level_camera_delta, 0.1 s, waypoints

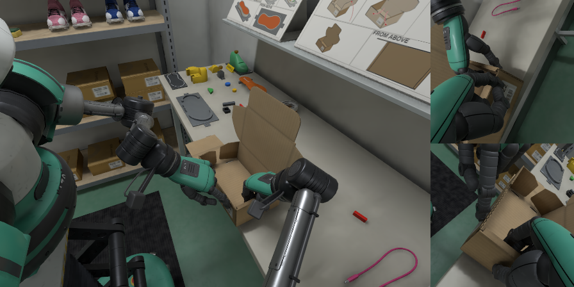R 83 491 327, 0 100 -2, -52 2 85, 5, tips 15 42 123, 21 62 125, 4 62 124, -12 61 121, -28 62 109. L -48 462 340, 5 98 19, -99 3 10, 0, tips 32 -77 94, 29 -109 122, 5 -40 64, -10 -37 59, -22 -38 54. Base. Camera 1371, -2 64 77, 100 4 0

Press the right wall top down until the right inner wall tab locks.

R500500500500501500495t502516493i499489497m500496498r499499499l500499500 L496497498500500500500t500500500i499496499m500501501r500500500l500500501 B500500500
